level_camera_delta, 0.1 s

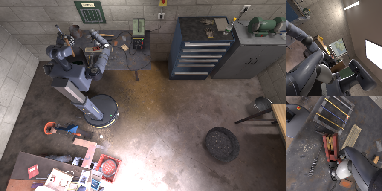R -545 1329 1269, 64 77 -9, -76 64 12, 23, tips 15 27 125, 22 65 126, 4 65 125, -12 59 121, -27 61 109. L -719 957 982, 18 -24 -95, -98 0 -18, 22, tips 15 -28 124, 20 -65 125, 4 -65 125, -12 -64 122, -28 -59 109. Base. Camera 2280, -1 91 41, 100 1 0

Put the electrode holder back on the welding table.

R501495496502502500485t498524492i499486496m500492497r501495498l500499500 L500499499500500500485t504464485i500521492m501509496r501505498l500501500 B500500500
